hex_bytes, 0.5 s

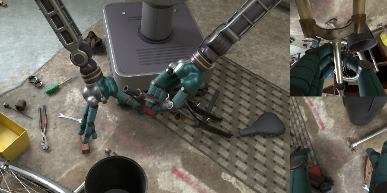R -47 1165 826, 42 84 -34, -87 28 -40, 202, tips 0 -120 231, 37 156 214, 0 117 234, -37 164 206. L 115 1001 801, -61 74 -30, 34 -10 -93, 0, tips 0 11 231, 37 -6 234, 0 -11 235, -37 -1 232. Camera 1402, 5 76 65, 100 -7 0

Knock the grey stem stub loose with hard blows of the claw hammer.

87980296E7BE77185B0008008008008008107E6800800800800800800801801800800800800FFA800800800800800800800800800800800800
